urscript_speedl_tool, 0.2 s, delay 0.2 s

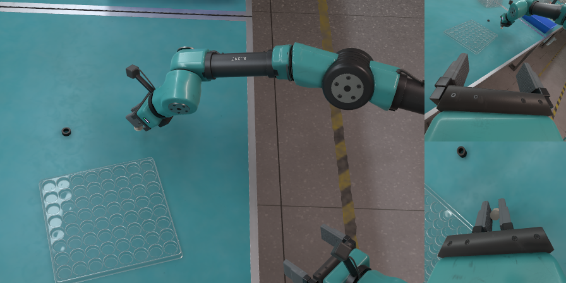R -140 1308 1156, -59 75 28, 42 -1 91, 16. L 218 1126 673, -68 22 70, 71 -6 70, 94. Camera 1379, 3 77 64, 100 -4 0

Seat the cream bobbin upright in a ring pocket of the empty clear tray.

speedl(in_tool([-0.055, -0.195, -0.061, 0.25, -0.03, -0.29]), a=5) # right
rq_move(222) # right
speedl(in_tool([0.000, 0.000, 0.000, 0.00, 0.00, 0.00]), a=5) # left
rq_move(0) # left
